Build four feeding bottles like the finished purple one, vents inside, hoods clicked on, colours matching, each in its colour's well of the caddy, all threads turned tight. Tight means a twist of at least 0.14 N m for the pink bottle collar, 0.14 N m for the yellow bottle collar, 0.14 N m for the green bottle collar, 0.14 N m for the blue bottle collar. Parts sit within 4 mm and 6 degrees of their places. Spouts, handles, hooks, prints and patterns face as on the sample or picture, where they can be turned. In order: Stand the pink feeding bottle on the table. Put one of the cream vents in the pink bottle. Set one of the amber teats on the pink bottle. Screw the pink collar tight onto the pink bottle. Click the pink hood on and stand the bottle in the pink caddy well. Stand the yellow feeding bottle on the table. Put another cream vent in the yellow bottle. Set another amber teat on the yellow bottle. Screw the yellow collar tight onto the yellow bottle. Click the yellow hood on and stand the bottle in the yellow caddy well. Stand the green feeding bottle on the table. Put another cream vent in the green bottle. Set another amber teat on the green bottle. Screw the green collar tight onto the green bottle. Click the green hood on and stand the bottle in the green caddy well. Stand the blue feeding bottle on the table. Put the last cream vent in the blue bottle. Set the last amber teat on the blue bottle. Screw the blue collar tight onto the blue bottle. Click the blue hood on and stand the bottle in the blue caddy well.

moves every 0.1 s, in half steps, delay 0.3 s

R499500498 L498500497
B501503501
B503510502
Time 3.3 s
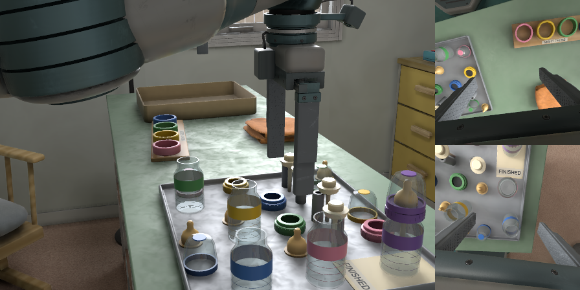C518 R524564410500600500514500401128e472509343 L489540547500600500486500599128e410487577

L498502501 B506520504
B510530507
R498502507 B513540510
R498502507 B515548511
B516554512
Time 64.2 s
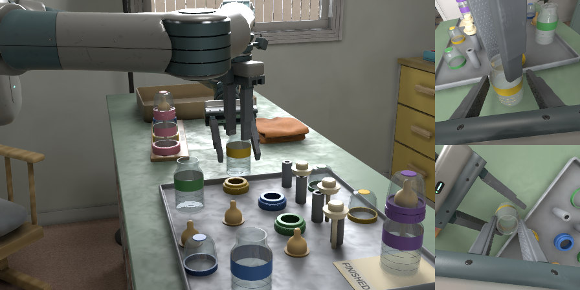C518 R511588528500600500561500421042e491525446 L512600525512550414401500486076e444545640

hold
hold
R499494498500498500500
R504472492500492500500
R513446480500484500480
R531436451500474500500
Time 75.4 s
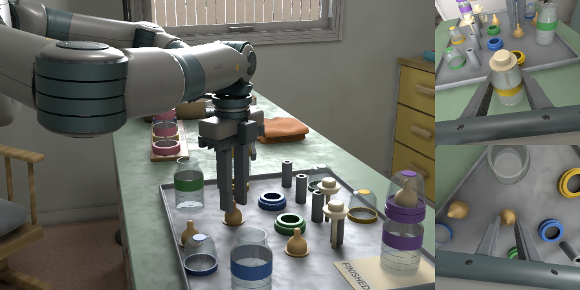C518 R506602464500600500567500574030e460531393 L512600525512550414401500486056e444545640

hold
R498500501
R498496504
R499472516500494500500
R500444533500486500500
R503422563500476500500
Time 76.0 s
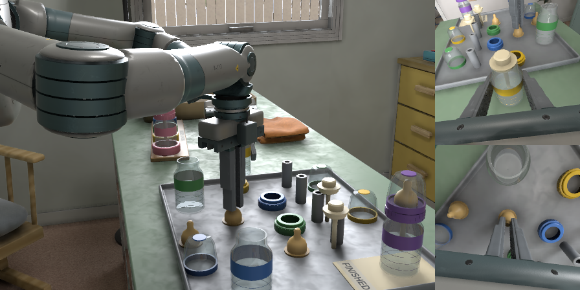C518 R506602464500600500567500574011e460531393 L512600525512550414401500486056e444545640

R506414594500470500500e563466567 Le502496499
R505420616500468500500e577466589
R506426628500466500500e583464600
R506434634500466500500
R505438636500466500500
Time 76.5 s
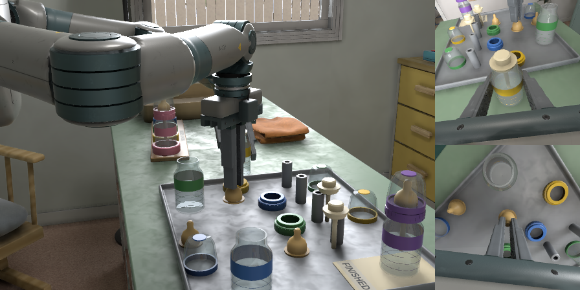C518 R507592472500600500559500581011e465528398 L512600525512550414401500486056e444545640

R506442638500466500500
R508444640500466500500
R508448640500466500500
R506454638500468500500e549464631
R504476625502470499500
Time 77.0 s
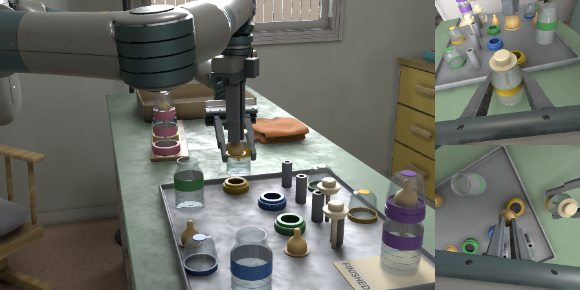C518 R509578498500600500539500592011e481522419 L512600525512550414401500486056e444545640

R504498605500474497500
R502508569
hold
R500506513
hold
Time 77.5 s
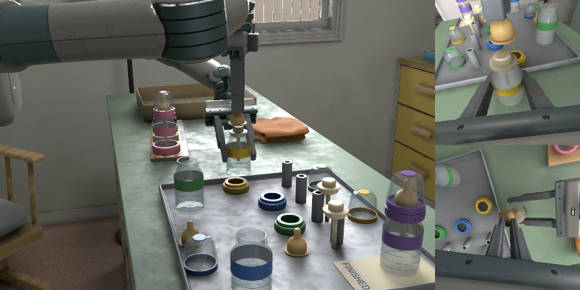C518 R511571524500600500518500598011e490517443 L512600525512550414401500486056e444545640

hold
hold
R497512500
R499522498
R499528498
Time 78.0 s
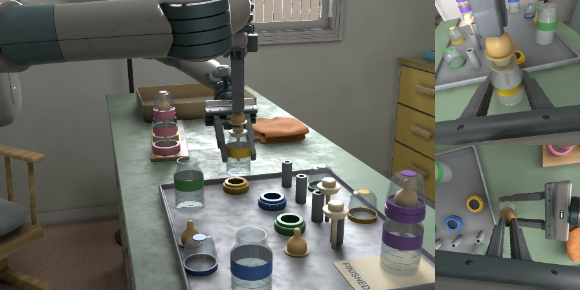C518 R511572529500600500514500599011e492518447 L512600525512550414401500486056e444545640

R499526498
R497518500
R497512500
R497508500
R498506501500500500519
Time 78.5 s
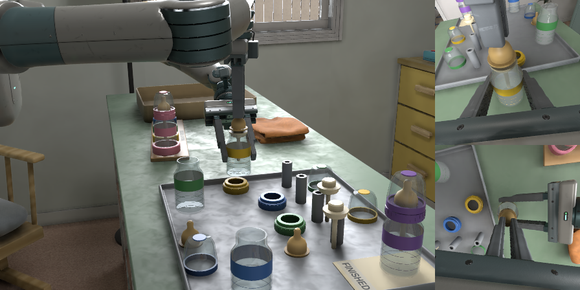C518 R511576528500600500514500599011e492520447 L512600525512550414401500486056e444545640

hold
hold
hold
R497494500
R496470495500508500500
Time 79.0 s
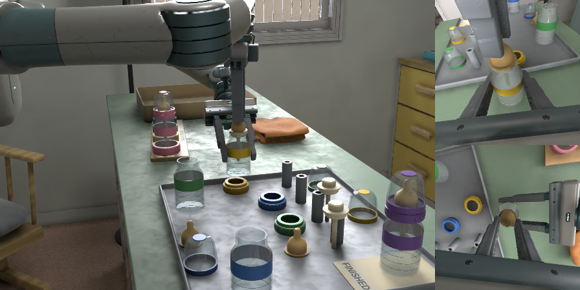C518 R511577528500600500515500599030e491521446 L512600525512550414401500486056e444545640

R495444484500518500500
R492438453500530500500
R490456420500540500537
R488494394500544500500e471494409
R487534387500546500500e464514397
R488576401500546500500e466530408
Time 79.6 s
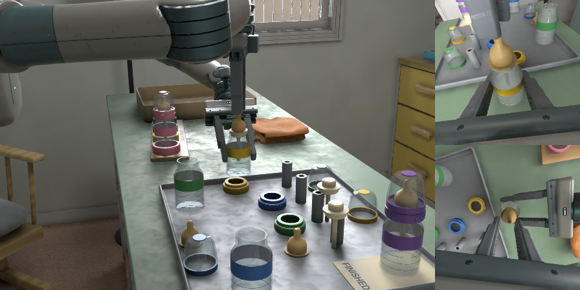C518 R511571526500600500522500598030e491518444 L512600525512550414401500486056e444545640

R489606423500546500500
R493624448500546500500
R493632465498546501500
R496624481500542500500
R496608491500534500500
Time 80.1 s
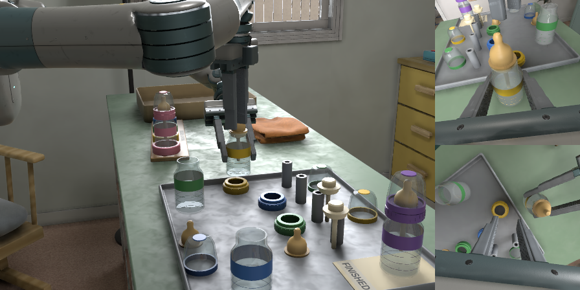C518 R509577507501600500551499586053e484521426 L511600524512550414401500486056e444545640

R496574498500522500500
R497540500
hold
hold
hold
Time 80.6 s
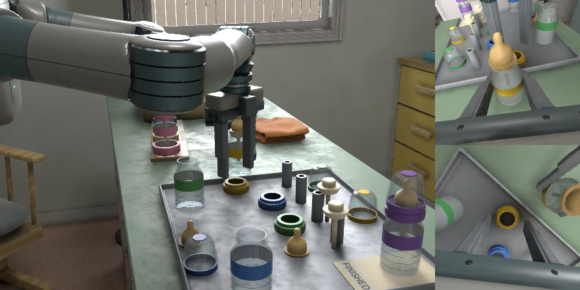C518 R509600502500600500572500569067e482533421 L512600525512550414401500486056e444545640

hold
R497524500
R497544500
R497546500
R498532501
hold
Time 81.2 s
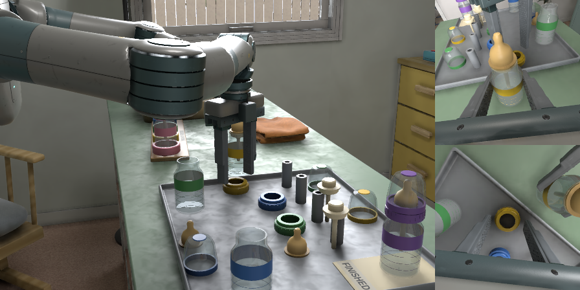C518 R509603502500600500573500568067e481534421 L512600525512550414401500486056e444545640

R498506501
hold
R498502501499500498480
hold
hold
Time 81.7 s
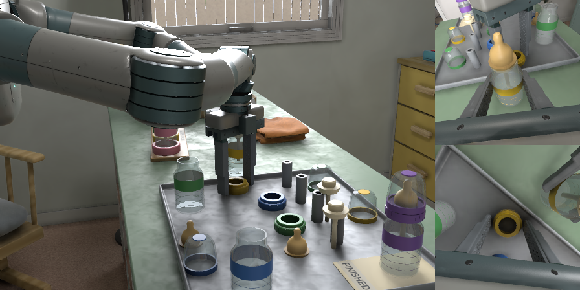C518 R509609502500600500573500568067e481537421 L512600525512550414401500486056e444545640

hold
R498498501500498500500
R497482502500488500500
R497464502500474500500
R497450502500462500500
